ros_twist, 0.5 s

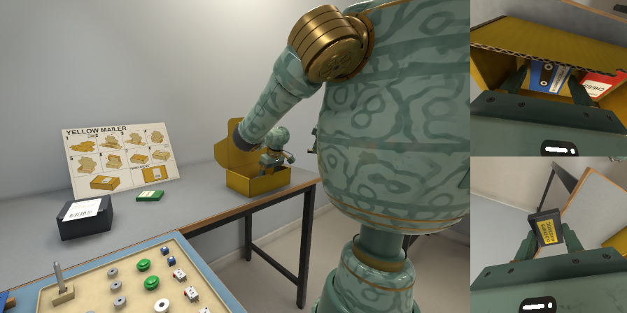R 547 -338 105, 18 18 -97, -70 72 0, 49. L 486 20 25, 26 4 -97, -15 99 0, 79. Base. Camera -272 592 374, 85 -46 -25, -47 -88 -1

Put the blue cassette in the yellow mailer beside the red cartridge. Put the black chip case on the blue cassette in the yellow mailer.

right_twist: {linear: {x: -0.020, y: 0.052, z: 0.016}, angular: {x: 0.06, y: 0.19, z: -0.02}}
right_gripper: {position: 0.046}
left_twist: {linear: {x: -0.001, y: 0.000, z: 0.035}, angular: {x: 0.00, y: 0.00, z: 0.00}}
left_gripper: {position: 0.079}
cmd_vel: {linear: {x: 0.000, y: 0.000}, angular: {z: 0.000}}
